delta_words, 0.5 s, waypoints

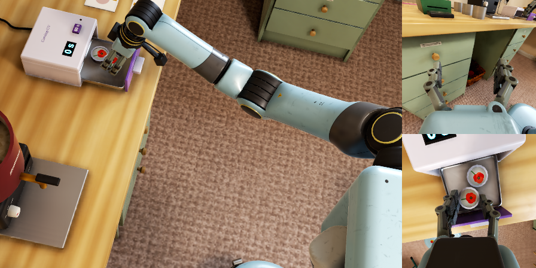R -87 1165 816, -33 94 12, 36 0 93, 45. L 1 1269 -37, -67 14 73, 73 -9 68, 104. Camera 1997, 11 88 46, 99 -12 0

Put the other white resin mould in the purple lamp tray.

R right 5 down 23 tipaway 0 close 4 L right 0
